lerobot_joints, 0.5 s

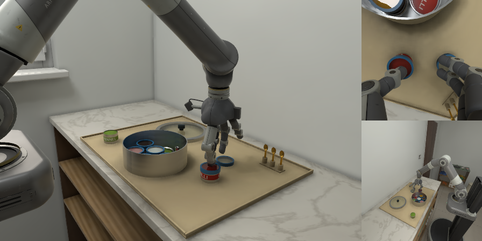R joints -4 34 -18 101 3 52 -57, 621 -88 931, 6 2 -100, 93 37 6, 63, tips 0 -44 175, 30 42 178, 0 43 178, -30 125 157. Torso joints 762. Base. Camera 25 -630 1300, 61 73 -32, 77 -64 1
{"j1.pos": -4.0, "j2.pos": 34.0, "j3.pos": -17.6, "j4.pos": 101.1, "j5.pos": 2.8, "j6.pos": 51.6, "j7.pos": -57.5, "grip.pos": 41, "thumb_x.pos": 0.0, "thumb_y.pos": -43.5, "thumb_z.pos": 174.6, "index_x.pos": 30.3, "index_y.pos": 42.3, "index_z.pos": 178.4, "middle_x.pos": 0.0, "middle_y.pos": 42.7, "middle_z.pos": 178.3, "ring_x.pos": -30.3, "ring_y.pos": 124.9, "ring_z.pos": 156.6, "t1.pos": 761.8, "forward.pos": 0.0, "left.pos": 0.0, "turn_left.pos": 0.0}

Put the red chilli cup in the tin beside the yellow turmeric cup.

{"j1.pos": -18.6, "j2.pos": 29.4, "j3.pos": -24.0, "j4.pos": 112.9, "j5.pos": -21.7, "j6.pos": 38.9, "j7.pos": -24.7, "grip.pos": 42, "thumb_x.pos": 0.0, "thumb_y.pos": -45.4, "thumb_z.pos": 175.9, "index_x.pos": 30.3, "index_y.pos": 42.7, "index_z.pos": 178.4, "middle_x.pos": 0.0, "middle_y.pos": 43.0, "middle_z.pos": 178.3, "ring_x.pos": -30.3, "ring_y.pos": 124.8, "ring_z.pos": 156.5, "t1.pos": 761.5, "forward.pos": 0.0, "left.pos": 0.0, "turn_left.pos": 0.0}
